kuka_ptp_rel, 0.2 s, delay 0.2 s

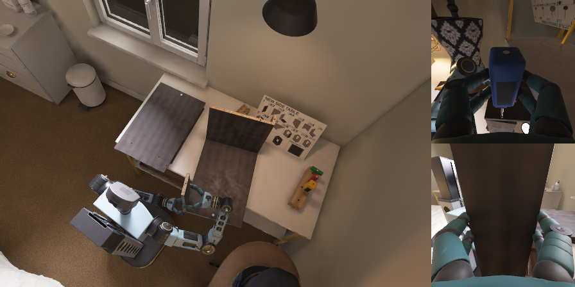R joints 38 61 5 105 -12 95 -132, 294 -242 923, -39 92 -1, 92 39 1, 103, tips 18 -59 131, 19 60 132, -19 60 132, -19 -59 132. L joints 7 10 -69 101 0 12 -78, 289 -232 571, 30 -92 27, 95 30 -3, 34, tips 18 27 131, 19 -23 129, -19 -24 129, -19 27 132. Torso joints 301. Base. Camera 21 -468 2448, 37 17 -91, 57 -82 8

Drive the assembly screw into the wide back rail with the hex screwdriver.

R: PTP_REL {A1 -0.26, A2 -0.02, A3 0.21, A4 0.02, A5 -0.01, A6 0.11, A7 -0.04}
R: GRIP(87.8)
L: GRIP(19.3)
